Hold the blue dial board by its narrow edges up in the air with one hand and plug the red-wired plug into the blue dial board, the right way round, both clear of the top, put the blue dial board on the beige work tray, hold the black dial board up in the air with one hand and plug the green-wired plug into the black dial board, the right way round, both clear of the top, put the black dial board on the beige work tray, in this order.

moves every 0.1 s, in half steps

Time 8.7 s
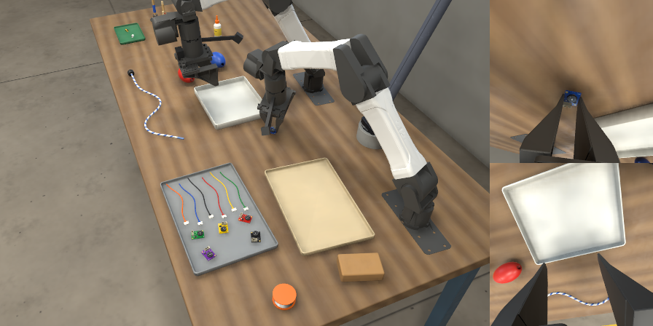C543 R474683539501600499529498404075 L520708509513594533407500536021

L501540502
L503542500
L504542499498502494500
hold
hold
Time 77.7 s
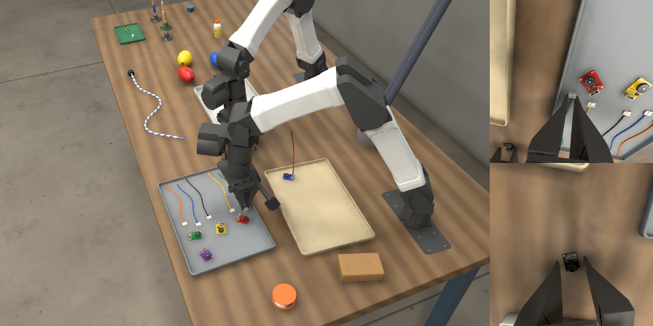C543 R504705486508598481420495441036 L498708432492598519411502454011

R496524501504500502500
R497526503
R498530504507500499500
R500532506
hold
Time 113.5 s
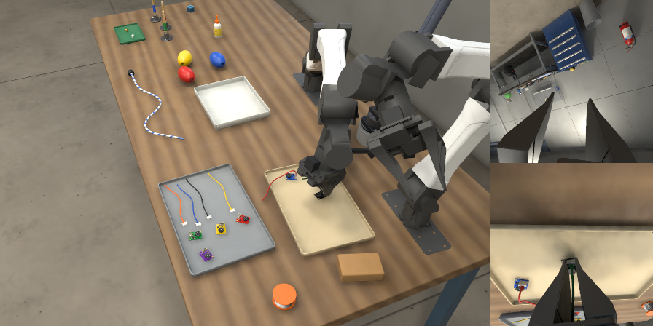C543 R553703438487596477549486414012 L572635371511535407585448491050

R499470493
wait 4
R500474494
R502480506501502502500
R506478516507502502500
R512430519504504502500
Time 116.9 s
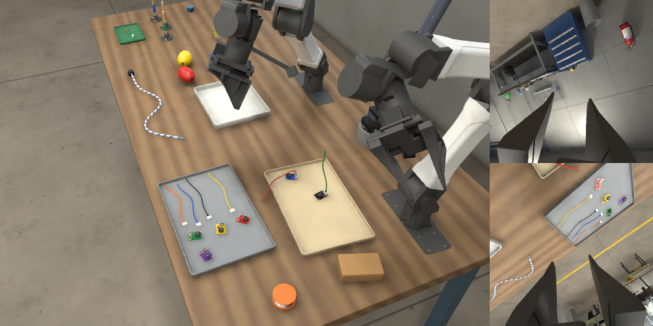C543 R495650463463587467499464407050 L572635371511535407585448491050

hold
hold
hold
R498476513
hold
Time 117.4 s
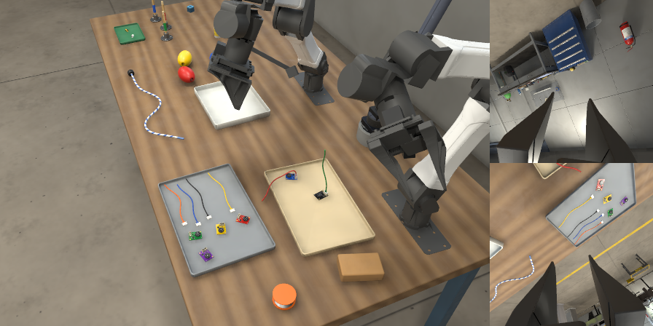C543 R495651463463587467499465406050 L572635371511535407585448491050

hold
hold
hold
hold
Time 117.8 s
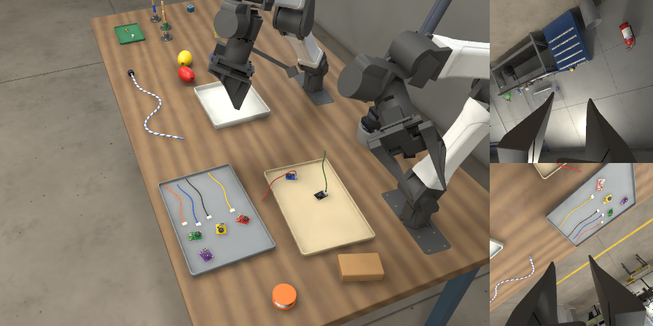C543 R495651463463587467499465406050 L572635371511535407585448491050

hold
hold
hold
hold
R498476513
done
